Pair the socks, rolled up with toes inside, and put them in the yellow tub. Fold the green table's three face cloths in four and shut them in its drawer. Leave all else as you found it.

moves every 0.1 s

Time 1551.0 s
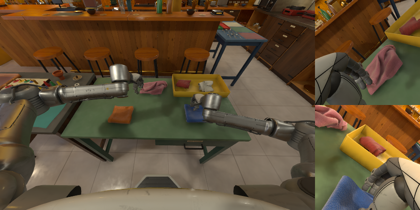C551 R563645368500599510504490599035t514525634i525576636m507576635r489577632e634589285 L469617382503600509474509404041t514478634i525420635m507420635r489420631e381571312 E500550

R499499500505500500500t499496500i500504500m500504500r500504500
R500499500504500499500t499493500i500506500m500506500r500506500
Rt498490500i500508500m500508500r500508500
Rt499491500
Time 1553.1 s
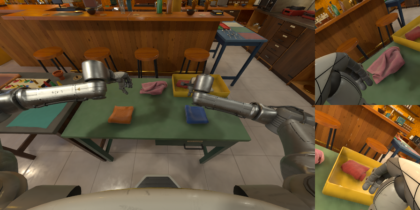C551 R552622384494598519532484593038t514525634i525578635m507580635r489581631e622588302 L455605369516598506482509402035t514475634i525424635m506423635r489423631e364562297 E500550

R480496522504511503500t500498500m500499500r500498500e469511522 L489492489498498495500
R480499521504511502500i500502500m500499500e468511521 L490493489499498496500
R480500521505511502500t500500501m500498500r500498500e467509520 L491493490499498497500t500499500i500501500m500501500r500501500
R480500521505511502500t500503500i500498500m500499500r500499500 L491493490499499497500t500496500
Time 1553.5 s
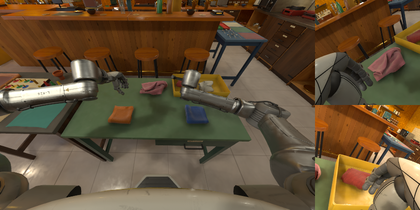C551 R544621394494597525547481586039t514523634i525578635m507579635r489579631e609591311 L451602364522597505485508401034t514475634i525424635m506424635r489423631e359559290 E500550

R480499521505511502500t500501500i500499500m500499500r500499500 L491493491498499496500t500499500r500501500
R478500521504511502500t500503500i500499500m500499500r500499500 L491493491499498496500
R478500522505511502500t500501500i500499500m500498500 L492494491499498497500t500501500i500501500r500501500
R478501522505511502500t500503500i500498500m500499500r500499500 L493495491499499497500
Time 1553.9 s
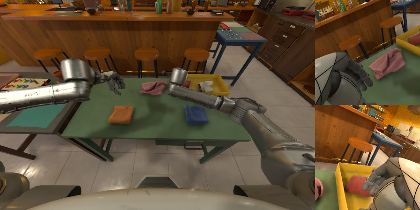C551 R535621403495595532561478576035t514526634i525577635m507577635r489578631e594594318 L448600361527596504488507401032t515473634i525425635m506425635r489424631e356556284 E500550

R477500523505511502500t500501500i500499500m500499500r500498500 L494495492499499497500
R476500523505511502500t500499500m500499500e458497515 L494495493499498496500
R477500523505510502500t500499500m500498500e458494514 L494496494498498496500t500499500m500501500r500501500
R479500520504509502500e461495511 L496497495498499497500t500496499i500501500
